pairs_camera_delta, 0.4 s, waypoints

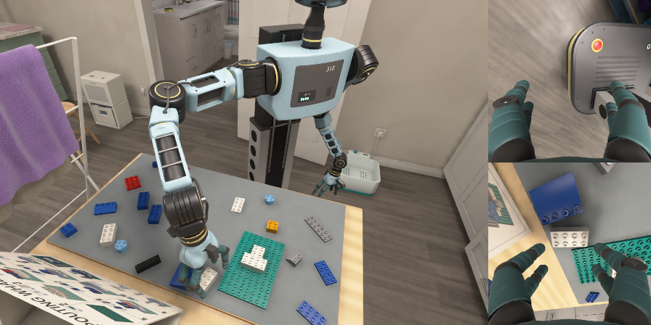R -86 271 635, 15 84 52, 55 -51 66, 69, tips 18 -43 131, 19 43 131, -19 43 131, -19 -43 131. L 447 168 1461, -18 81 55, -88 11 -46, 112, tips 19 66 131, 19 -66 131, -19 -66 131, -19 66 131. Base. Camera 1499, 3 -78 -62

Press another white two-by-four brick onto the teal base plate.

R: position x=+1 y=+23 z=+17 rotation rx=-0.2 ry=-0.2 rz=-0.1 grip=-3 thumb thumb_x=+0 thumb_y=+3 thumb_z=+0 index index_x=+0 index_y=-3 index_z=+0 middle middle_x=+0 middle_y=-3 middle_z=+0 ring ring_x=+0 ring_y=+3 ring_z=+0 | L: position x=+0 y=+0 z=+0 index index_x=+0 index_y=+0 index_z=+0 middle middle_x=+0 middle_y=+0 middle_z=+0 ring ring_x=+0 ring_y=+0 ring_z=+0 | base forward=+0 left=+0 turn_left=+0.0
